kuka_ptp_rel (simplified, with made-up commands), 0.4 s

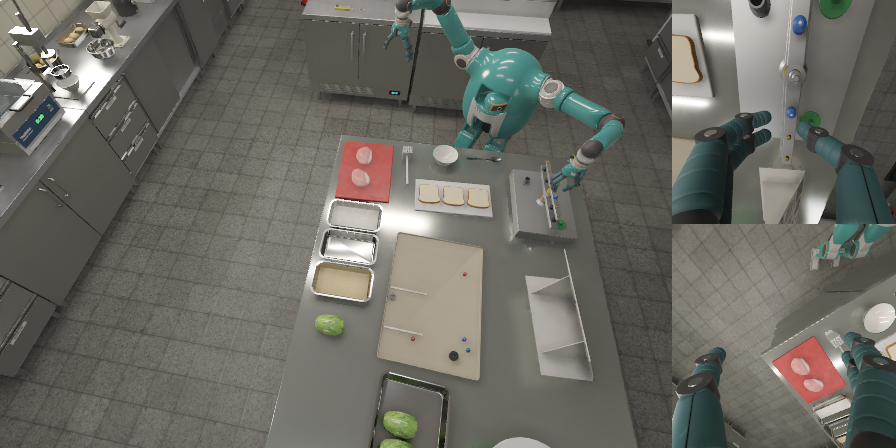R joints -3 147 14 63 -37 106 85, 385 -455 445, 0 0 -100, 0 100 0, 126, tips 0 -75 146, 12 74 147, -12 74 147. L joints 75 92 -47 80 -82 100 131, 466 513 226, 7 -2 -100, -53 84 -5, 27, tips 0 23 146, 12 -22 146, -12 -22 147. Torso joints 470. Base. Camera 1846 446 1540, -39 -37 -85, -65 76 -3

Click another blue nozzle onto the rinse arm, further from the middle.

R: PTP_REL {A1 -0.01, A2 -0.05, A3 -0.02, A4 -0.03, A5 -0.03, A6 0.00, A7 -0.06}
L: PTP_REL {A1 0.03, A2 0.00, A3 0.01, A4 0.09, A5 -0.01, A6 0.03, A7 0.09}
L: GRIP(27.4)
SET_base({forward 9.2, left -20.9, turn_left 0.00})
